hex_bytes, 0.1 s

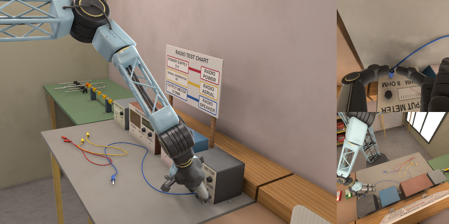R 113 640 967, 28 88 38, -58 -16 80, 14, tips 0 -20 158, 30 124 158, 0 18 160, -30 125 157. Camera 680, 1 34 94, 100 -3 0

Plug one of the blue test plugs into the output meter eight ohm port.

800800800800800800F428008008008008008008007E0801800800800
